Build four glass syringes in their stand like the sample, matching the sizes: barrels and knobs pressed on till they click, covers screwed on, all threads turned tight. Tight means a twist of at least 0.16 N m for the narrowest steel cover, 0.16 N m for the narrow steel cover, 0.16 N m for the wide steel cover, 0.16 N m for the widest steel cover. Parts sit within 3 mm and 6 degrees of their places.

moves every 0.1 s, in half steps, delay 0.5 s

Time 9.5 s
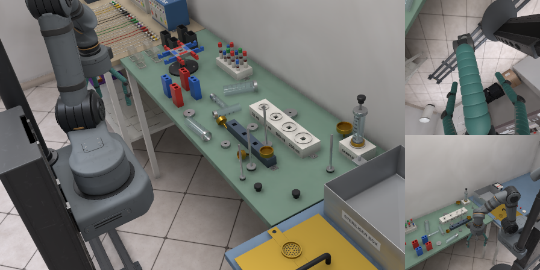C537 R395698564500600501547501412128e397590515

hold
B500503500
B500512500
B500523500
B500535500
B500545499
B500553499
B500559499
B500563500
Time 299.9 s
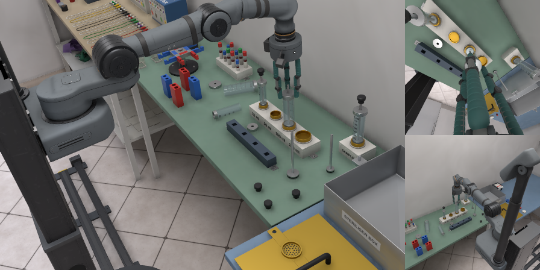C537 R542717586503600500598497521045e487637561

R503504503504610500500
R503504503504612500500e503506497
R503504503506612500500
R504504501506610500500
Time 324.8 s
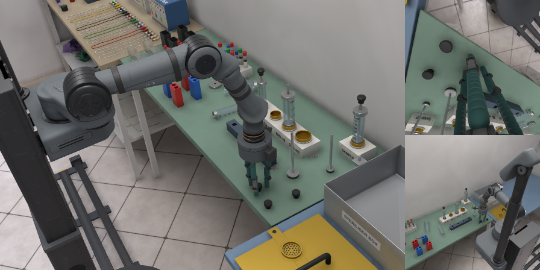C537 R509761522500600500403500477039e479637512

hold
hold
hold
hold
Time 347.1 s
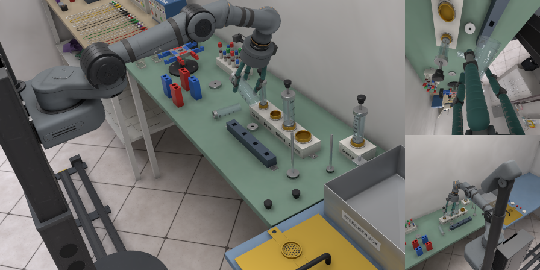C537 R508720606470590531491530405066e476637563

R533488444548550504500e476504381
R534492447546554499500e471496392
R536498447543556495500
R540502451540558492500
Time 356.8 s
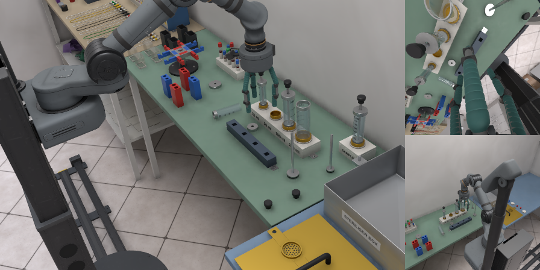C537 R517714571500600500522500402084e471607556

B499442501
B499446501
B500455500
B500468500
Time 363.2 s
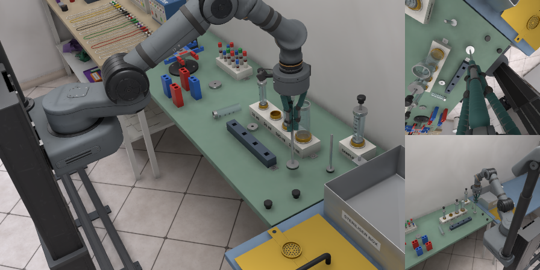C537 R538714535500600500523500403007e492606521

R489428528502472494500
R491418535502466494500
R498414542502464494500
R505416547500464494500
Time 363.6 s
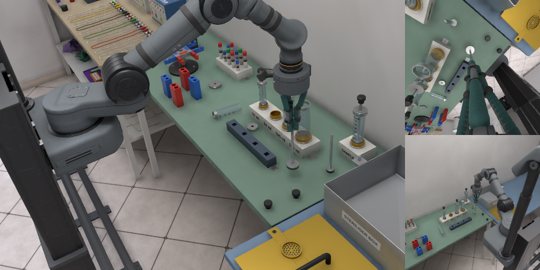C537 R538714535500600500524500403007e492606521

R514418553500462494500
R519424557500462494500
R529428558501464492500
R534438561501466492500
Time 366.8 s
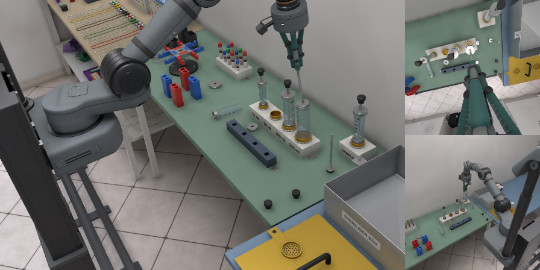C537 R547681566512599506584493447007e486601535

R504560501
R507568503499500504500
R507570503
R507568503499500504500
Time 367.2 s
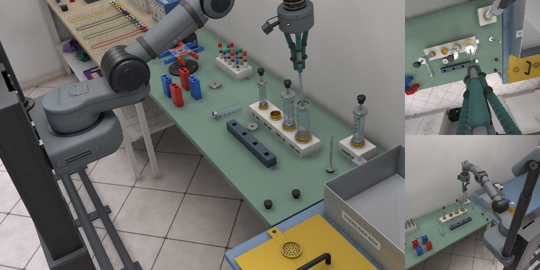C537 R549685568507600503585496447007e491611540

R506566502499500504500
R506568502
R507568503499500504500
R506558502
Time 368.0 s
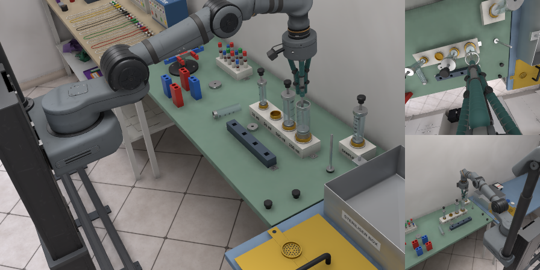C537 R551708569504600501585497447007e495627543

hold
R500514500500500500500
R500504500
R502502501
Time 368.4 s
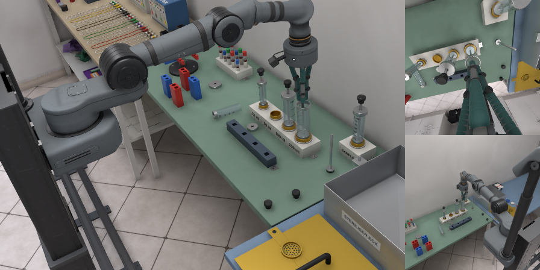C537 R551713569504600501585498447007e496634544

hold
hold
R500502500501500498519
hold
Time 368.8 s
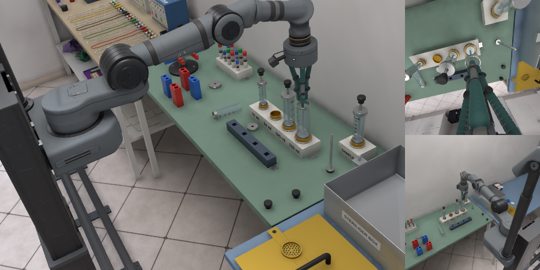C537 R551713569504600501585497447007e496633544

hold
R502500501
hold
hold
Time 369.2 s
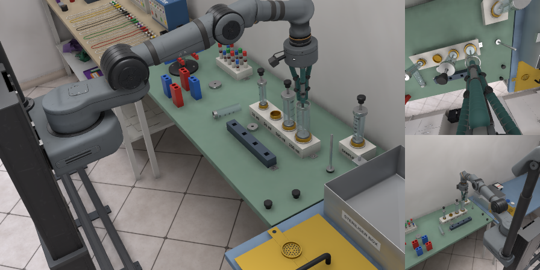C537 R551713569504600501585498447007e496632544

hold
hold
hold
R500478500500500500540
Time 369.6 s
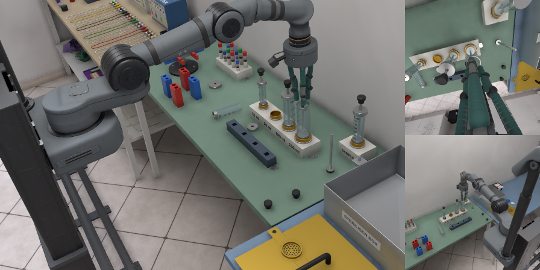C537 R551713569504600501585497447026e495630543

R498458499500500500540
R496448499500500500540
R496450499500500500540
R498454499500500500534
R500462500
R500478500
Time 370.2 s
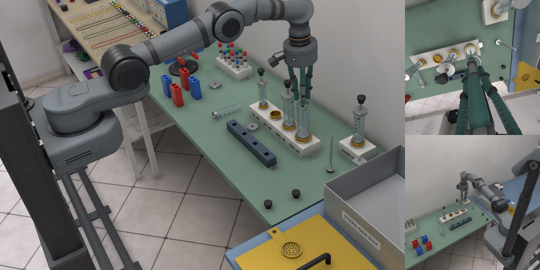C537 R551712569504600501585497447028e495630543

hold
hold
hold
hold
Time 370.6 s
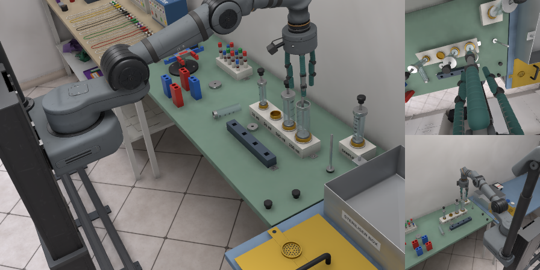C537 R551701569505600502585497447060e494623543

B500501500
B500506500
B500515500
R499500504 B500526500
B500537500
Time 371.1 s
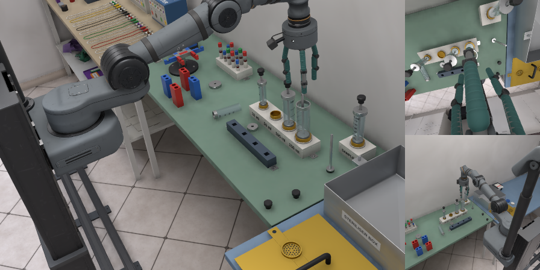C537 R551698569504600502585497447076e494623543

B501546500
B501553500
B500559500
B500565500
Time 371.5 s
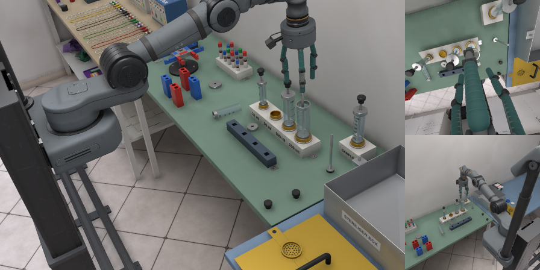C537 R549698571504600502585498447076e493623545

B501567500
B501567501
B500566501
B501563500
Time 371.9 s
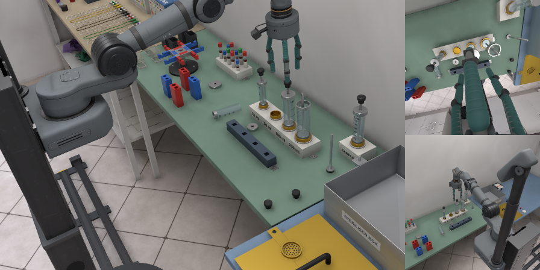C537 R540698591504600502585497447076e484623562

B501559500
B500552500
B500544500
B501535500
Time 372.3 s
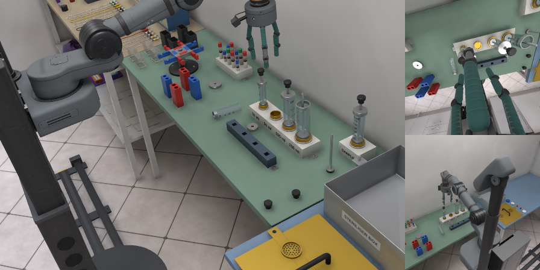C537 R526698617504600501585497447076e470623588

B501525500
B500514500
hold
hold
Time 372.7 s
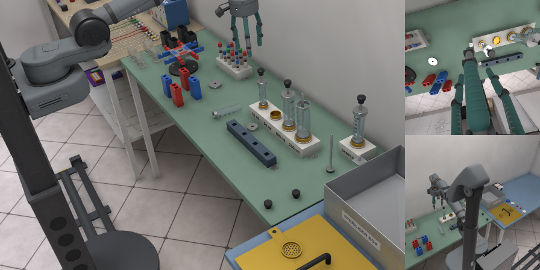C537 R514698639504600501585497447076e458623611

hold
hold
hold
hold
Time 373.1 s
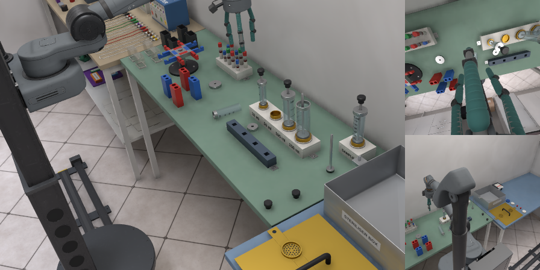C537 R509698647505600501585497447076e453623621

hold
hold
R500504500
R499512502e500512500
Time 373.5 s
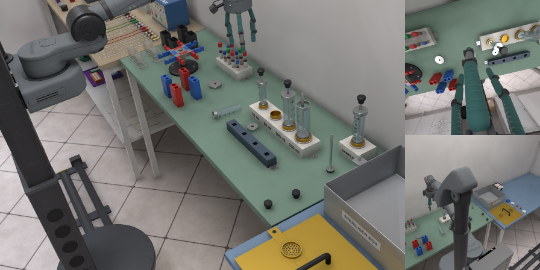C537 R510698646504600502585497447076e453623621

R500524500e500526500
R501528498e500530500
R500516500e500518500
Re500504500
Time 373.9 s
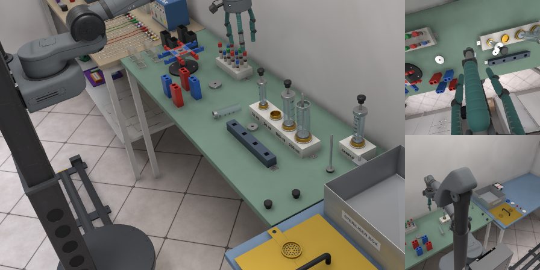C537 R510698647504600502585497447076e453623621

hold
hold
hold
R499504504
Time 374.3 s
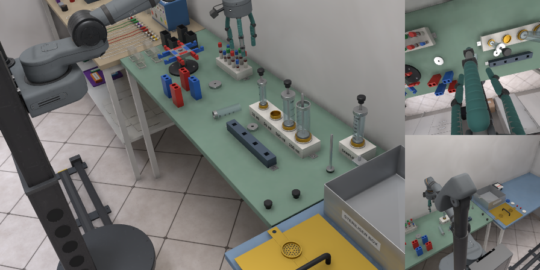C537 R510703647504600501585497447076e453628621

R486514518500498500500
R474528535500494500500
R461544549500490500500
R457556554500490500500
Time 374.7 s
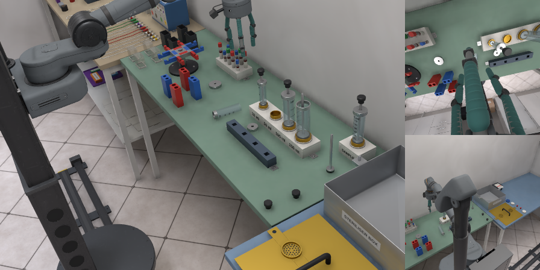C537 R510703647504600502585497447076e453628621

R456564558500490500500
R458568557501490503500
R456570558501490503500
R456570558502488501500
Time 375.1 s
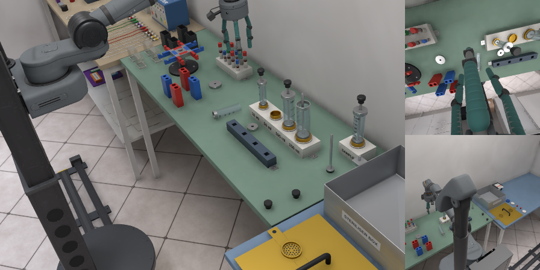C537 R506707652504600502586497449076e451626623

R456570558502488501500
R457570554500490500500
R457570556500490500500
R459566555502490501500
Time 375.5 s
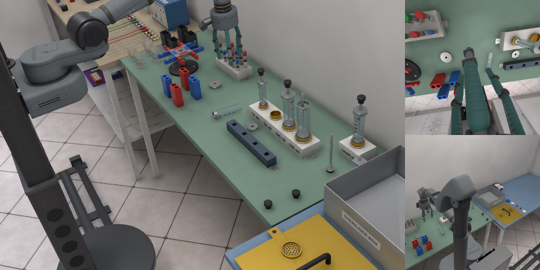C537 R494723665502600502590498457076e447630632

R466558549502490501500
R469552540502492501500
R481548527
R492544514501498498500
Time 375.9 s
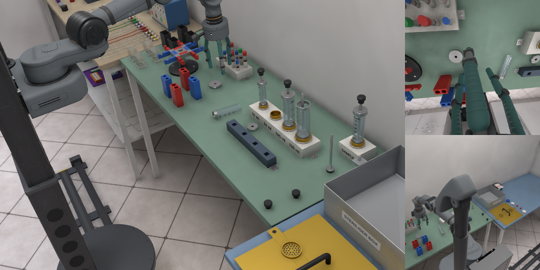C537 R486737676502600502593499464076e444636639

R499526504
R502508501
hold
hold
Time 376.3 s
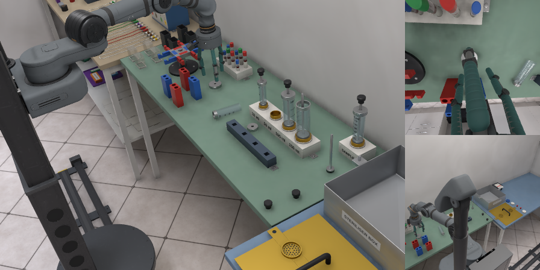C537 R478750685501600502595500470076e440647647

R502510501
R504520501
R504528501
R502530501502498501500
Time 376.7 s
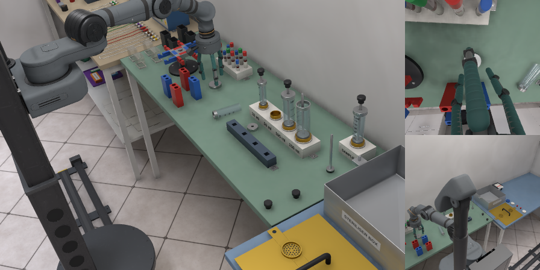C537 R477754686502600502596499470076e439653648

R500522500
R502508501500500500500
hold
hold
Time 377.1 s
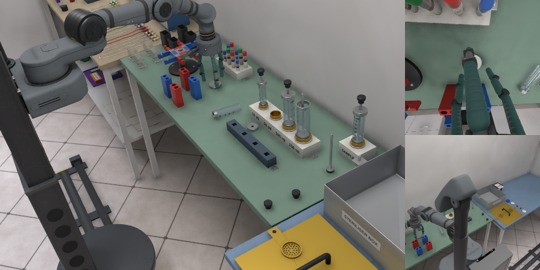C537 R478758686501600502596499470076e438658648

R500500500500500500465
hold
hold
hold
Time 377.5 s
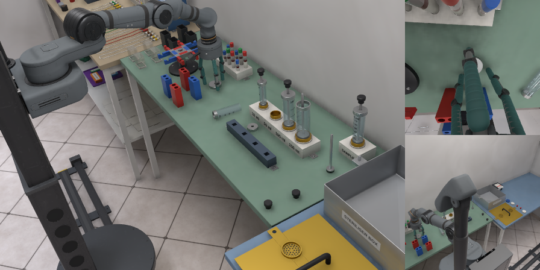C537 R478761686501600503596500471076e438662648

hold
hold
hold
hold
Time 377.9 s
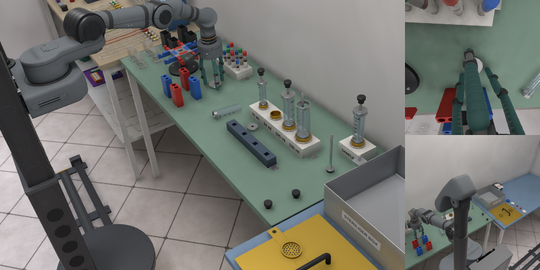C537 R478761686501600503596500471066e437662648

hold
hold
hold
hold
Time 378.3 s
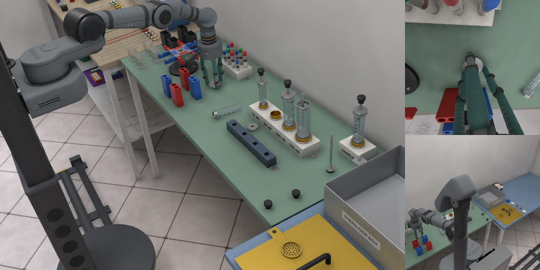C537 R478761686501600503596500471053e437662648

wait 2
R503474499
R507448492500498500500
R519430473501494498500
R530428456501492498500
R537426448502492501500e526436454
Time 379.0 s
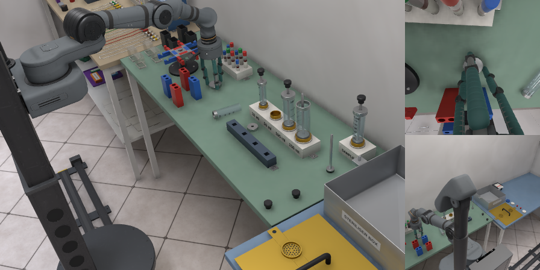C537 R478761686501600503596500471052e437662648

R540426447500492500500e522448450
R540424447500490500500e518448453
R538422446500490500500
R538424446500492500500
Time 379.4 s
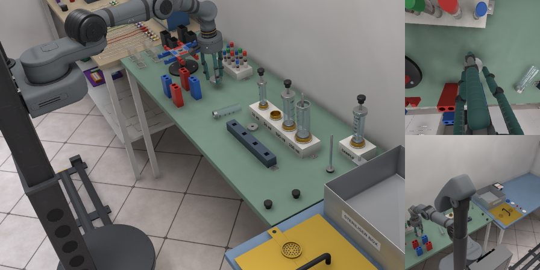C537 R480752684502600503596499473052e440650646

R539424449501492498500
R540424447499490497500
R540424447499490497500
R539428449501492498500
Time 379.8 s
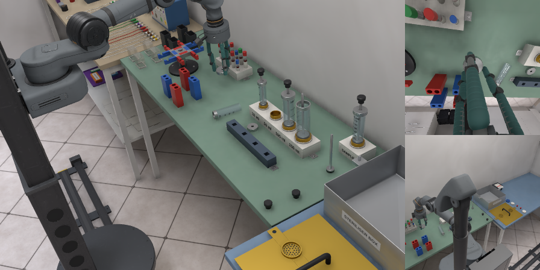C537 R489735673503600504598498480052e445637636

R540432447501492498500
R536440452500492500500
R533450459500492500500
R528462466
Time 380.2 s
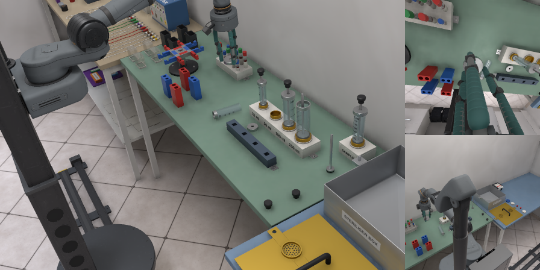C537 R498719662504600505599497487052e448627627

R522474470499496497500
R514486482
R505494493
hold
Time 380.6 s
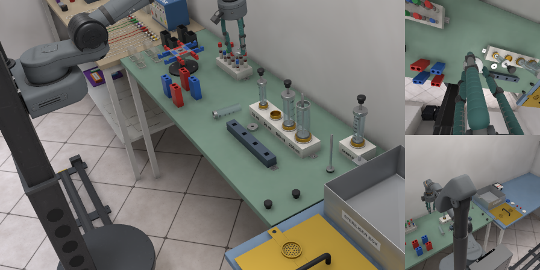C537 R508702650505600506600496494052e452624619

hold
hold
B500499500
B500494500
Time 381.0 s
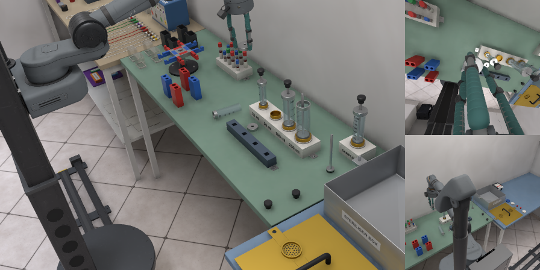C537 R512697645506600506600495496052e453625618

B499485500
B499474500
R501498492502500501500 B500464500
B500454500
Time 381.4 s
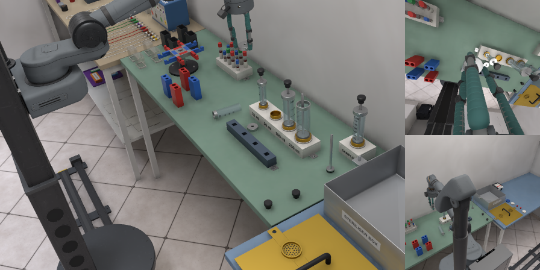C537 R512697645506600506600495496052e453626618

B499446500
R501500498 B499441500
B500437500
B500434500
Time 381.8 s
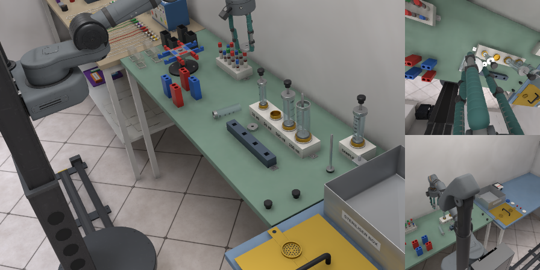C537 R514697640506600505600494496052e456626613

B499433500
B499434500
B499437500
B499441500
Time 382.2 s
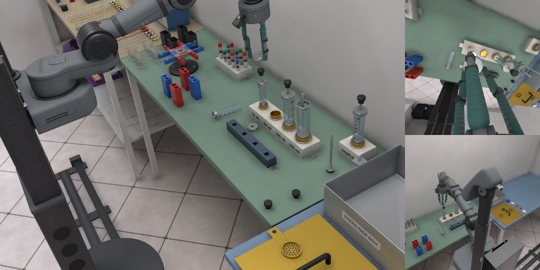C537 R525697620506600506600495496052e466625593

B500447500
B500455500
R499500504 B499464500
B500473500
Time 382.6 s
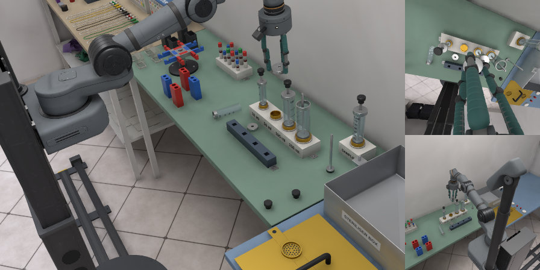C537 R539697594505600506600495496052e480626567

B500483500
hold
hold
hold
